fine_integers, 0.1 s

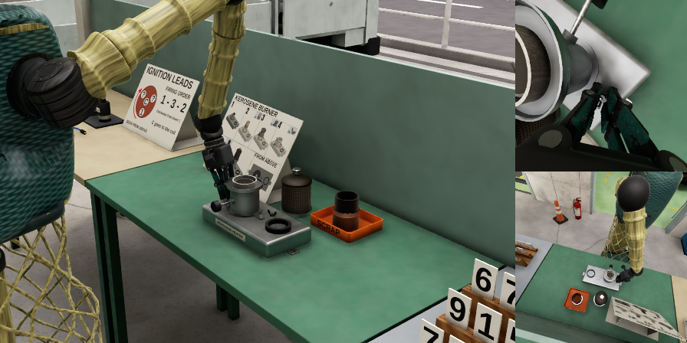R 643 -190 81, 2 -31 -95, -14 94 -31, 12. Base. Camera -747 -1468 909, 71 59 -37, 64 -77 0
64274,-18994,8120,2224,-30941,4904,1219,0,0,0

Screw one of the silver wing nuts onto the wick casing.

64288,-18991,8115,-4836,-31369,4864,1200,-3,0,1
